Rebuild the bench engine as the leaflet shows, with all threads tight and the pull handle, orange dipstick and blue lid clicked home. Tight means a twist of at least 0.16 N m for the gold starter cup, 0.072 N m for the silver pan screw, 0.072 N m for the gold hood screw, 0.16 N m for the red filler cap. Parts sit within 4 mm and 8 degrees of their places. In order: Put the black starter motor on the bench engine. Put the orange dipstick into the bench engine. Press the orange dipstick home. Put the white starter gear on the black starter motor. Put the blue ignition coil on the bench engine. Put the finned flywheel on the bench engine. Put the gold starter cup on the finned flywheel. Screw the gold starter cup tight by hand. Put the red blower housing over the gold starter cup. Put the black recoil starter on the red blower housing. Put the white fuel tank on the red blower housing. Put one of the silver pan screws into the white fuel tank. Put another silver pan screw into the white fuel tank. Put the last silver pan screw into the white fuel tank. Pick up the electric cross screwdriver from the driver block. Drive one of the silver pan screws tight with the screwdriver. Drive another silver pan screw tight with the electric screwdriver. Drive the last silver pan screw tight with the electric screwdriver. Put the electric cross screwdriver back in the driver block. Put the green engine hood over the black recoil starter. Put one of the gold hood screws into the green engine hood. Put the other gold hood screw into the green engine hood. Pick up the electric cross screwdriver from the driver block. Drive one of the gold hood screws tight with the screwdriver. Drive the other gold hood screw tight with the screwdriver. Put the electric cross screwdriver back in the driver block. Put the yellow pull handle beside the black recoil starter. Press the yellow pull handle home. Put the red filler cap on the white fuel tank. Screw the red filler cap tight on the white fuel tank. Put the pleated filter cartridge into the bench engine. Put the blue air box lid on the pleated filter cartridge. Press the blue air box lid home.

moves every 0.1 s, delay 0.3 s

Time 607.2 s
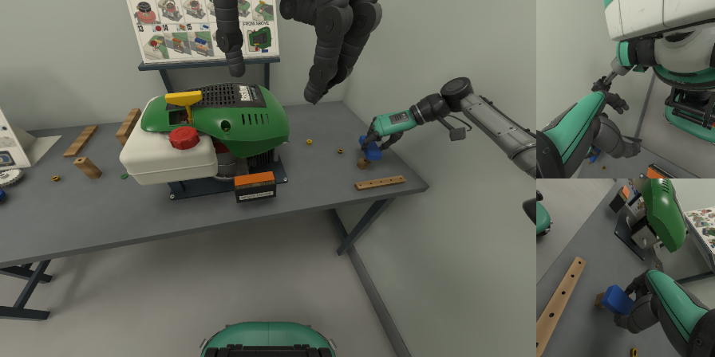C549 R584593366496597523400495506023t515520624i515569626m507545563r490543556l478542551e601549275 L500512291500600500417500555066t515494625i524413626m507413626r490459566l479461560e413503282 E500535

hold
R491496497500503500500t500513498i502488497
R481493494500507500500
R469489490500513500500
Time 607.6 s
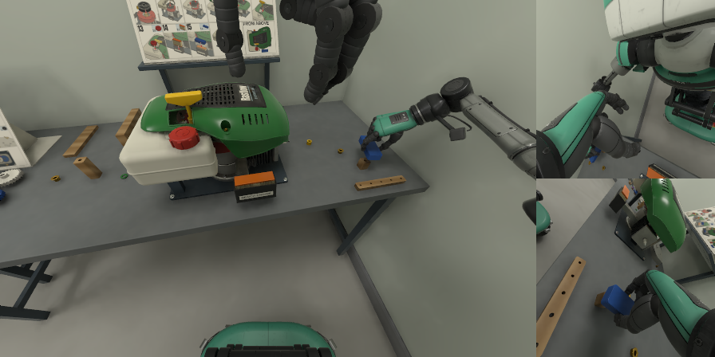C549 R584594366496597523400495506023t515520624i515569626m507545563r490543556l478542551e601549275 L500512291500600500417500555066t515494625i524413626m507413626r490459566l479461560e413503282 E500535

R459485486500516500500
R453485482500518500500
R453486480500518501500t501516497i501485496
R453489479500518501500t502518496i502483495e511494487
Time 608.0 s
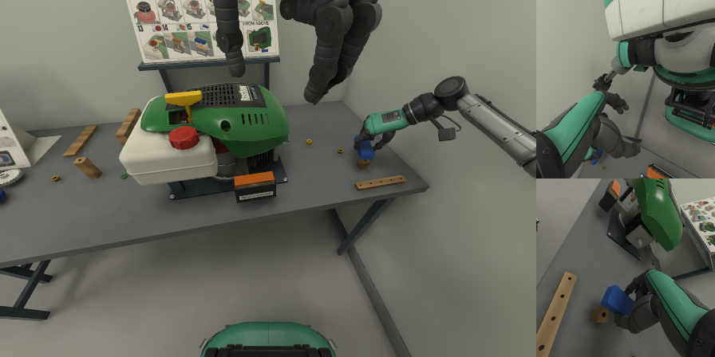C549 R574590363500597523402495520023t514519625i516569625m507545563r490543556l478542551e606550270 L500512291500600500417500555066t515494625i524413626m507413626r490459566l479461560e412503282 E500535

R453492478500518501500t502521495i503480494e507493493
R453497478500518500500t502524494i503478493
R456505477500518500500t502526493i503476492
R462518480500518501500t502527493i503475491
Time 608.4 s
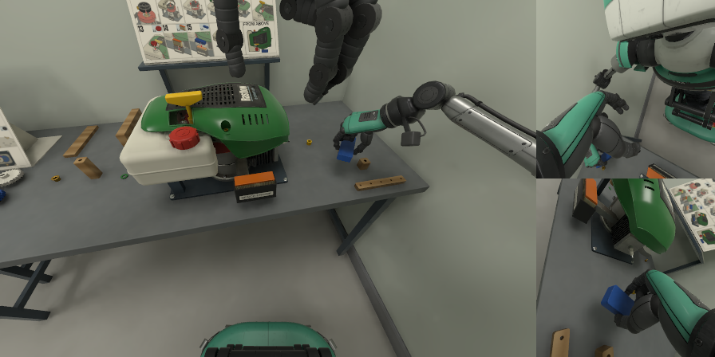C549 R555585355506597522411495544023t514520624i515569625m507545563r490543556l478542551e612550262 L500512291500600500417500555066t515494625i524413626m507413626r490459566l479461560e413503282 E500535

R471530484500517501500
R482538490500513501500
R493537496500509500500
R499529499500505500500t503524494i504478493
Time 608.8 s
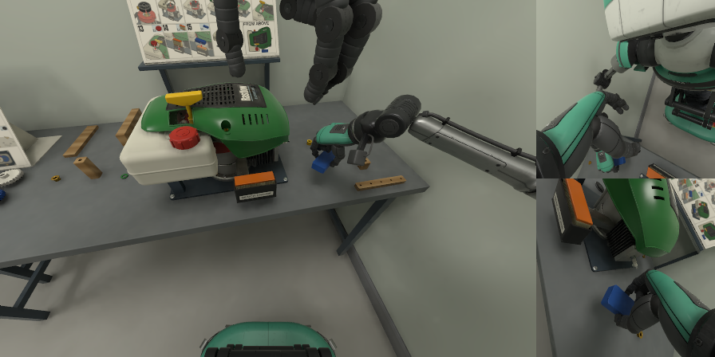C549 R540588347511597521423495564022t514520624i514569625m507545563r490543556l478542551e612550263 L500512291500600500417500555066t515494625i524413626m507413626r490459566l479461560e413503282 E500535

R500518500t502521495i503481494r500501499
Rt501513497i502488497l500500499
R500502500t501513498
hold
